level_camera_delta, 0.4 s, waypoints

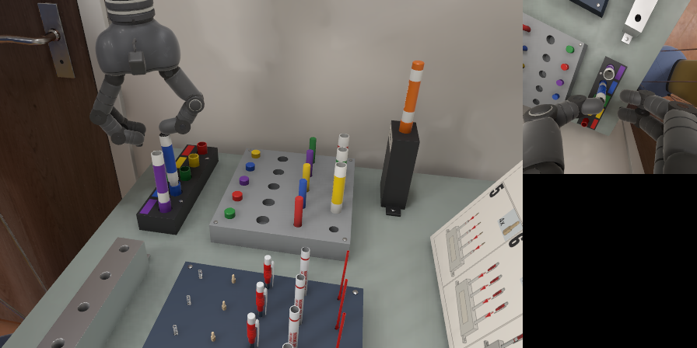R -167 314 586, 2 100 0, -99 2 -17, 22, tips 0 -21 153, 15 24 160, -15 23 160. Camera 418, 0 55 84, 100 1 0

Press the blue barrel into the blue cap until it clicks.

R500515500500500502507t500493509i500500500m500500500
